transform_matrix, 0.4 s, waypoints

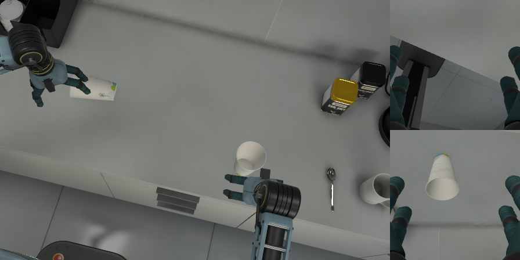R 403 -499 272, 30 11 -95, -16 99 7, 102, tips 19 -59 131, 19 59 131, -19 59 131, -19 -59 131. L 535 29 271, 3 -10 -99, 48 -87 10, 108, tips 19 62 131, 19 -62 132, -19 -62 132, -19 62 131. Camera 135 -345 1283, 35 1 -94, 22 -97 7
right matrix: -0.940 -0.159 0.303 0.403 -0.130 0.985 0.112 -0.499 -0.317 0.066 -0.946 0.272; gripper: 0.102; thumb: 0.019 -0.059 0.131; index: 0.019 0.059 0.131; middle: -0.019 0.059 0.131; ring: -0.019 -0.059 0.131
left matrix: 0.876 0.482 0.029 0.535 0.483 -0.870 -0.097 0.029 -0.022 0.099 -0.995 0.271; gripper: 0.108; thumb: 0.019 0.062 0.131; index: 0.019 -0.062 0.132; middle: -0.019 -0.062 0.132; ring: -0.019 0.062 0.131

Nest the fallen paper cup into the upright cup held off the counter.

right matrix: -0.770 -0.312 0.556 0.422 -0.207 0.947 0.245 -0.532 -0.603 0.073 -0.795 0.203; gripper: 0.103; thumb: 0.019 -0.060 0.131; index: 0.019 0.060 0.131; middle: -0.019 0.060 0.131; ring: -0.019 -0.060 0.131
left matrix: 0.554 0.826 0.103 0.590 0.829 -0.536 -0.156 0.074 -0.073 0.171 -0.982 0.220; gripper: 0.109; thumb: 0.019 0.063 0.131; index: 0.019 -0.063 0.131; middle: -0.019 -0.063 0.131; ring: -0.019 0.063 0.131
